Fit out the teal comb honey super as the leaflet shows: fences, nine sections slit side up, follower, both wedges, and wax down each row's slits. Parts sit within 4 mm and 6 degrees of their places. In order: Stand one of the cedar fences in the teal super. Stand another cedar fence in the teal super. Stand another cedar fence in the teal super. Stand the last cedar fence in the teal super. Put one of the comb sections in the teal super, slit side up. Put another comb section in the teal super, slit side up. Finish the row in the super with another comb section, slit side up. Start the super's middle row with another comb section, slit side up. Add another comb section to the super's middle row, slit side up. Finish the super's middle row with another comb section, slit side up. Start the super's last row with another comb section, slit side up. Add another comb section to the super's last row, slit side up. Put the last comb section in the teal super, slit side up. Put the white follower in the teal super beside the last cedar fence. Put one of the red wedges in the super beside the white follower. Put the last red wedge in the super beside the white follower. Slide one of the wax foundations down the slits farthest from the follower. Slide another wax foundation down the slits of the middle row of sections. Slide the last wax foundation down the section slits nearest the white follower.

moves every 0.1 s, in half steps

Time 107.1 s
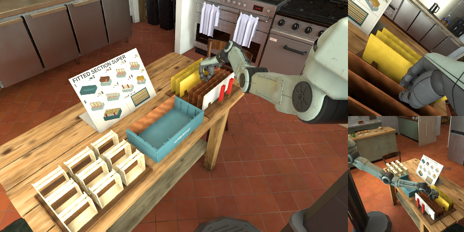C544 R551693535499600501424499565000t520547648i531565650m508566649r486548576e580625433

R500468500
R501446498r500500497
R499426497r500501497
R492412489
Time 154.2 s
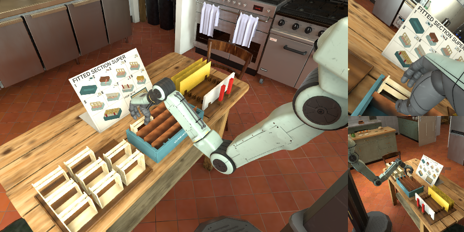C544 R464684438498600502424497565043t519525649i531587650m508588650r487549580e550667372

R460458464
R439472444
R426488433
R421496426
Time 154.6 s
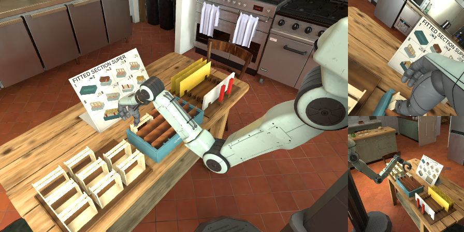C544 R452678427498600502424498566044t519525649i531588650m508588650r487549580e542664370

R420498428
R420500428
R420500428
R423498427499498502500
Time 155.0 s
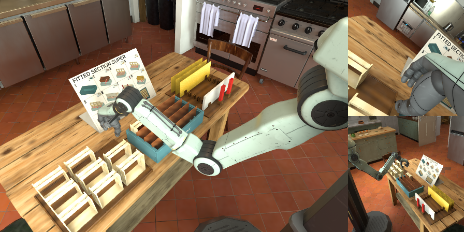C544 R437678413499600502425498566044t519525649i531588650m508588650r487549580e532660365

R423498427
R422500429
R422502429
R428504434
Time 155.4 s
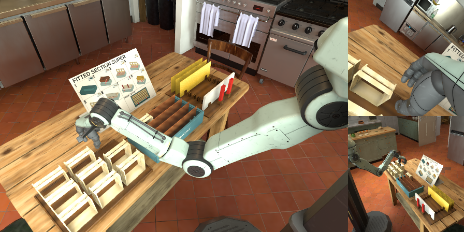C544 R417678395499600501424498565044t519525649i531588650m508588650r487549580e521654359

R437506443
R457512460
R476514477
R491508491
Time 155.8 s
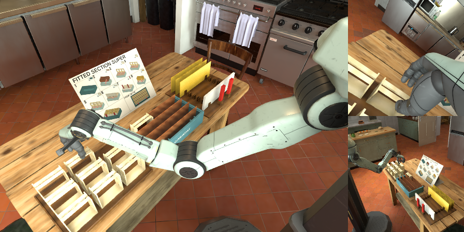C544 R407680386499600502424498565044t519525649i531588650m508588650r487549580e514649355

hold
hold
hold
hold
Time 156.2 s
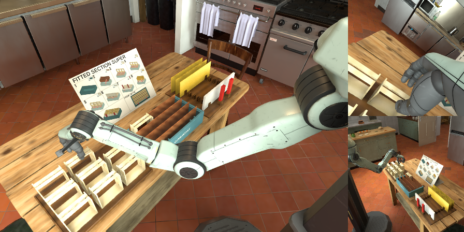C544 R406680385498600501424497565044t519525649i531588650m508588650r487549580e515649355

R500512500
R500522500
R502526501
R500522500
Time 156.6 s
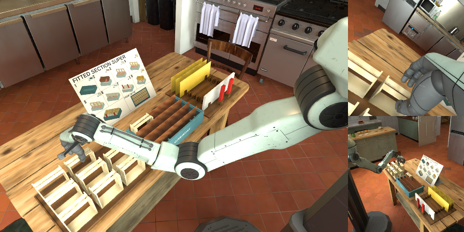C544 R406685385498600501424498565044t519525649i531588650m508588650r487549580e515650355

R500518500
R500512500
hold
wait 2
Rt500505500i500495500m500497500
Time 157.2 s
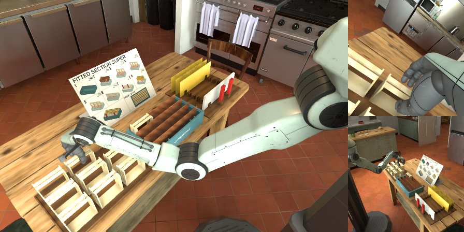C544 R406687385498600501424497565044t519525649i531588650m508588650r487549580e516651355

Rt500506500i500494500m500493500
Rt500506500i500494500m500494500
Rt500505500i500494500m500495500
Rt500501500i500498500m500499500
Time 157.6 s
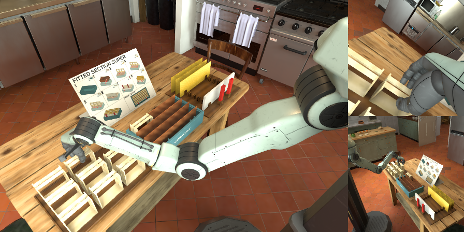C544 R406687385498600501424497565031t519531649i531581650m508581650r487549580e516651355

Rt500504499i499497499m500498499r500500499
Rt501507498i499497499m500497499r500500496
hold
Ri500496500r500500496
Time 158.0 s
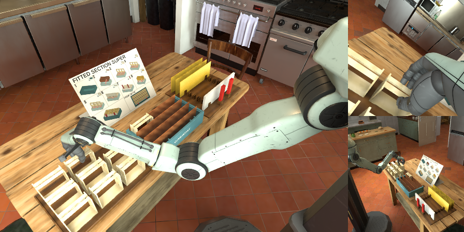C544 R406687385498600501424498565028t519533648i531580650m508581649r487549576e516651355

Ri500496499r500500497
Rr500500497
Rr500501497
hold
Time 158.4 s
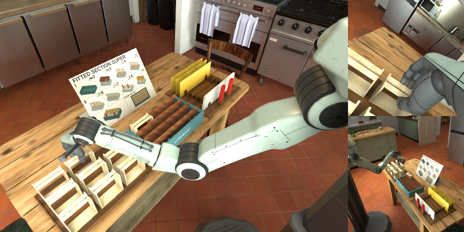C544 R406687385498600501424497565028t519532648i531580650m508580649r487549572e516651355

R500492500t500506499r500501497
R500478500
R500456500
R500432500
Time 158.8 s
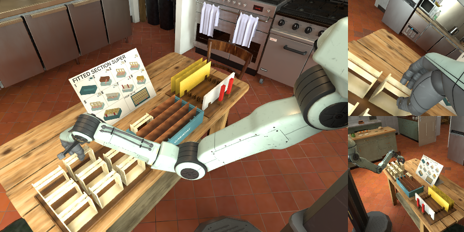C544 R406684385498600501424497565028t519532648i531579650m508580649r487550570e515650355

R504414504
R512404511
R530412529
R552432549
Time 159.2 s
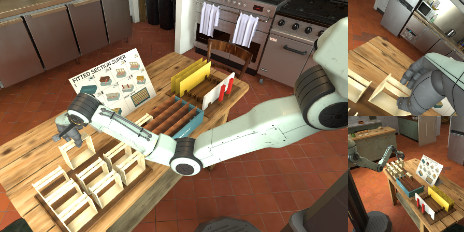C544 R409663388497600502424497565028t519532648i531579650m508580649r487550570e512647357

R569460562500500500500
R579482569502500501500
R582494573504500502500
R582500573504500502500
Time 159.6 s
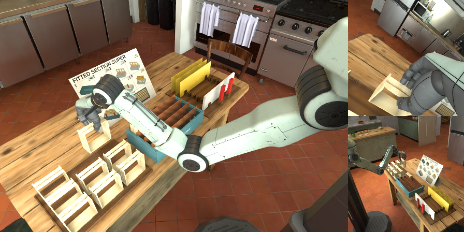C544 R426657402495600503424494565028t519532648i531579650m508580649r487550570e520653364

R580502572504500502500
R582502573504500502500
R582502573
R580502572502500501500
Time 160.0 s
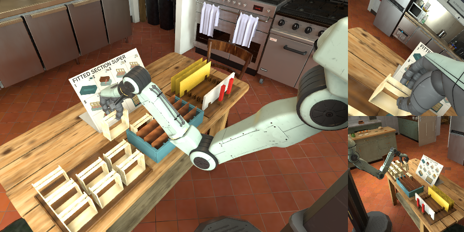C544 R441657416493600506424491564028t519532648i531579650m508580649r487550570e531659370

R580500572503502504500
R580502572503502504500
R580500572504500502500
R581500570505500503500
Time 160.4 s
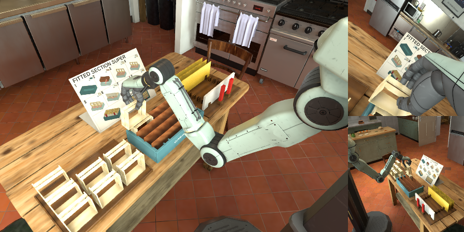C544 R461657434490599508424488564028t519532648i531579650m508580649r487550570e542663376

R581500570
R579500569503500504500
R576502567
R569504562
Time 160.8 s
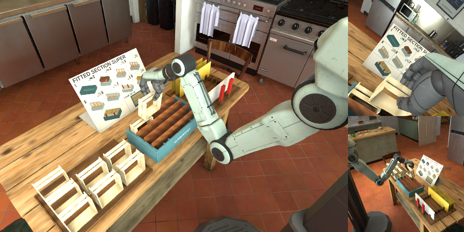C544 R478657449487599510425484564028t519532648i531579650m508580649r487550570e552665381

R552508549
R532514530t502506499m500497499r500501500
R517514515
R506508505503502499500
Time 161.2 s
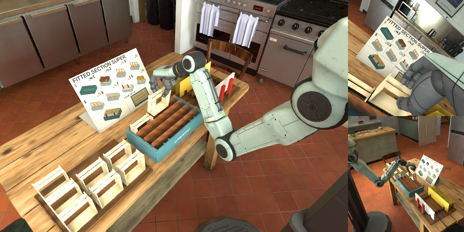C544 R486660457488599510425484564028t520532649i531579650m508580649r487551569e556665383

hold
hold
hold
R496506498
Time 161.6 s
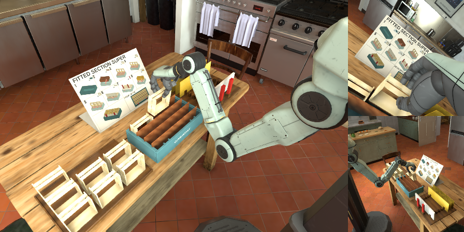C544 R486660457488599511425484564028t520532649i531579650m509580649r487551569e556665383

R495512497
R493514501503500499500
R494512504
R496512503
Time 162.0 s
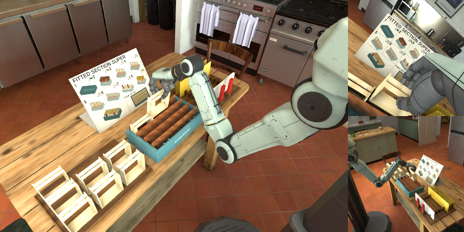C544 R485662457488599512425483564028t520532649i531579650m509580649r487551569e556666381

R498510499
R502506496
R507502495
R507500495
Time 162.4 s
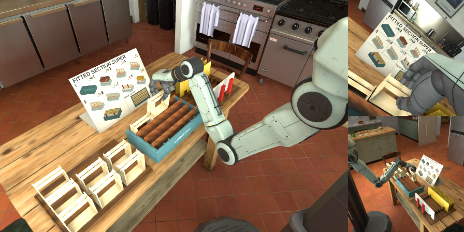C544 R485664457488599512425483564028t520532649i531579650m509580649r487551569e557667380

R507500495
R500502500495500497500
R493506505492500494500
R488508510493500492500
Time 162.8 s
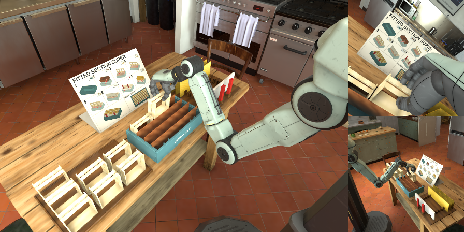C544 R486665457490599509425487565028t520532649i531579650m509580649r487551569e556666382

R489508508493500492500t500506499
R494504504496500494500
hold
hold
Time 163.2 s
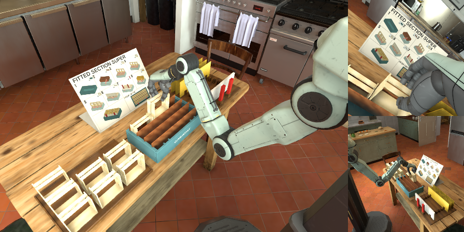C544 R484666458495600506424492565028t520532649i531579650m509580649r487551570e554664384

R493508505496500496500
R487520512491500491500
R488536510492500494500
R495550502
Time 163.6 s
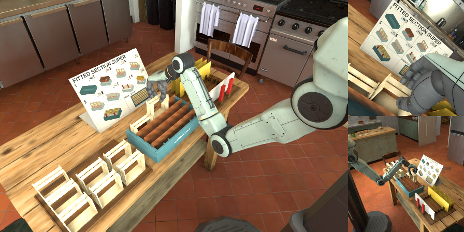C544 R482671459499600501424499565028t520532649i531579650m509580649r487551569e552662386

R499560497
R502562496
R501554498
R498540499
